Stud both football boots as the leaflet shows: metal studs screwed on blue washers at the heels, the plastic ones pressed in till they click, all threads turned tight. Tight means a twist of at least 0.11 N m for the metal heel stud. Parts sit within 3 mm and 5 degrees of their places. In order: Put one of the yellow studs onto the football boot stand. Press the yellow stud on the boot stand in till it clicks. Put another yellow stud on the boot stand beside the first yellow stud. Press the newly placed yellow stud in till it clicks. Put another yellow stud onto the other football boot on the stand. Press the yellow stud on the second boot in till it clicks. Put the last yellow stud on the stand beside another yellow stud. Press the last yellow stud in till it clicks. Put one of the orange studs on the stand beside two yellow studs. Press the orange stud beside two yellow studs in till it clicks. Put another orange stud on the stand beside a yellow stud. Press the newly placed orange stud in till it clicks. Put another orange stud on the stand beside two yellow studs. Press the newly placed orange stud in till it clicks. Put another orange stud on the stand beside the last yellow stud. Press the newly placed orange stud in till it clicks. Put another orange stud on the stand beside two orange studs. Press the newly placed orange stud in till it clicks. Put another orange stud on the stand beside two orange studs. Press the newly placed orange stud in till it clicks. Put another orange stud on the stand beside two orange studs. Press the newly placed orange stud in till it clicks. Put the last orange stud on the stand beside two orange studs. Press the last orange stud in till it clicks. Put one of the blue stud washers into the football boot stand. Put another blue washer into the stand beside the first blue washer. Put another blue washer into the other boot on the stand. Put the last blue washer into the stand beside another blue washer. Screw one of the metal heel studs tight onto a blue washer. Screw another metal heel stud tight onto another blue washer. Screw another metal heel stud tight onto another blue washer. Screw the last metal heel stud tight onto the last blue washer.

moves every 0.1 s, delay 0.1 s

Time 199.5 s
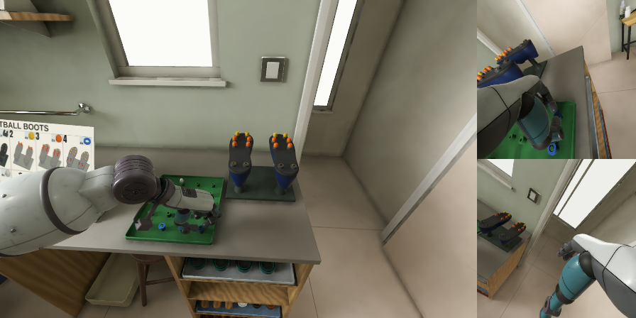C536 R612510303500600501504499600119t521486652i530630654m506630655e671537224 L472621334500600500410500457003t524460634i527428636m509445581e347574272 E503536

L503477501e501490507
L506468503e504488512
L512459506e509489520
L519453508e516490528
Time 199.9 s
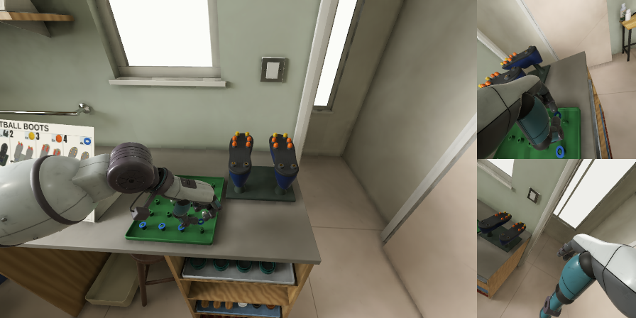C536 R612510303500600501504499600119t521486652i530630654m506630655e671537224 L474612334500600501410500457003t524460634i527428636m509445581e348570275 E503536

L523450510e520490533
L524450511e523487535
L525451512e524487535
L526451512e528484536
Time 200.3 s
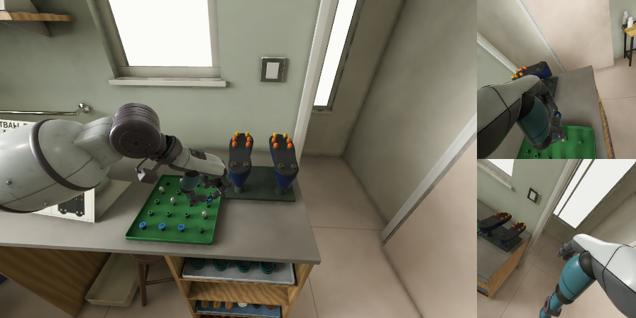C536 R612510303500600501504499600119t521486652i530630654m506630655e671537224 L482592338500600500410500457003t524460634i527428636m509445581e355566288 E503536

L531458514e532484537
L539468517
L546481521
L550493523
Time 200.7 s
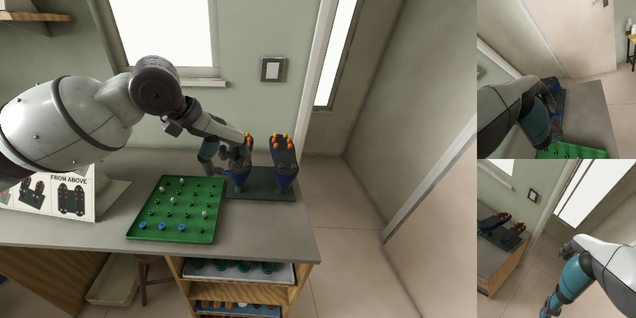C536 R612510303500600501505499600119t521486652i530630654m506630655e671537224 L493576343500600500410500457003t524460634i527428636m509445581e369560304 E503536

L551500524
L551501524e545499528
L551501523501500499500e545497525
L551501523
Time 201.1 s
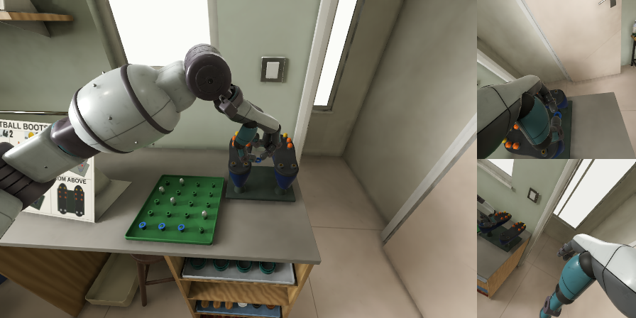C536 R612510303500600501505499600119t521486652i530630654m506630655e671537224 L516573354499600499410499457003t524460634i527428636m509445581e389559318 E503536

L549505523
L547509522
L538515518
L525522512
